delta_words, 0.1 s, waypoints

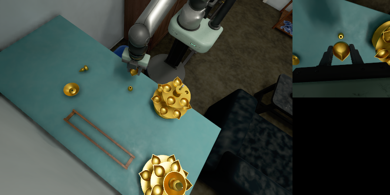R 33 630 402, -1 100 -1, 96 1 -28, 40. Camera 808, 13 91 39, 99 -15 0

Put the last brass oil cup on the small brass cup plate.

R right 79 up 54 away 2 ccw 36 close 10
